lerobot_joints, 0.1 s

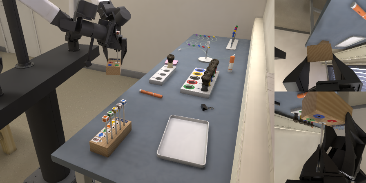R joints 35 9 122 -20 75 -4, 442 15 979, 59 73 -34, -77 64 3, 4. L joints 26 15 114 12 56 -35, 414 41 904, 21 -73 -65, 96 28 -1, 60. Camera 754 -863 1246, -22 86 -46, 97 25 0
{"right_j1.pos": 34.7, "right_j2.pos": 8.9, "right_j3.pos": 122.1, "right_j4.pos": -20.2, "right_j5.pos": 74.9, "right_j6.pos": -4.0, "right_grip.pos": 6, "left_j1.pos": 26.4, "left_j2.pos": 15.4, "left_j3.pos": 113.8, "left_j4.pos": 12.3, "left_j5.pos": 55.9, "left_j6.pos": -34.7, "left_grip.pos": 80}

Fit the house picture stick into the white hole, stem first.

{"right_j1.pos": 34.7, "right_j2.pos": 8.9, "right_j3.pos": 122.4, "right_j4.pos": -20.1, "right_j5.pos": 75.3, "right_j6.pos": -4.0, "right_grip.pos": 1, "left_j1.pos": 26.4, "left_j2.pos": 15.4, "left_j3.pos": 113.8, "left_j4.pos": 12.4, "left_j5.pos": 55.7, "left_j6.pos": -34.7, "left_grip.pos": 66}
